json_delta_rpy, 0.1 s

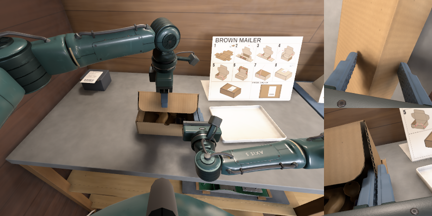R 484 -126 109, 100 -5 -7, -5 -100 1, 2. L 504 -9 164, 13 -2 -99, -99 3 -13, 62. Base. Head 0 43. Camera 112 0 475, 73 0 -68, 0 -100 0

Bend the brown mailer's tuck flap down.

{"right": {"grip": 0.00}, "left": {"position": {"x": -1.9, "y": -0.7, "z": 1.2}, "rotation": {"roll": 0.4, "pitch": 4.1, "yaw": 0.1}, "grip": 0.71}}
